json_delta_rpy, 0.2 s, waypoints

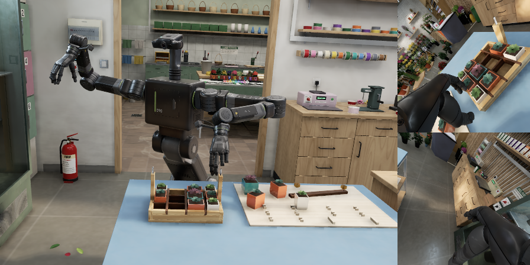R 324 -438 410, 0 0 -100, 100 0 0, 96, tips 15 -12 123, 21 106 124, 4 106 125, -13 107 122, -28 104 102. L 360 430 139, -2 7 -100, -96 -29 0, 53, tips 15 -13 125, 24 -81 126, 6 -81 126, -10 -40 66, -22 -39 60. Base. Camera 1631 989 657, -86 -44 -26, -46 88 5

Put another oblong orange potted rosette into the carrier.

{"right": {"position": {"x": -0.1, "y": 0.0, "z": 0.0}}, "left": {"position": {"x": -6.9, "y": 18.9, "z": -1.4}, "rotation": {"roll": -0.7, "pitch": 0.2, "yaw": 9.5}, "thumb": {"thumb_x": 0.0, "thumb_y": 0.2, "thumb_z": 0.0}, "index": {"index_x": 0.0, "index_y": -0.2, "index_z": 0.0}, "middle": {"middle_x": 0.0, "middle_y": -0.1, "middle_z": 0.0}, "ring": {"ring_x": -0.1, "ring_y": 0.0, "ring_z": -0.8}, "little": {"little_x": 0.3, "little_y": 0.1, "little_z": 0.0}}, "base": {"forward": -0.1, "left": 0.0, "turn_left": 0.0}}
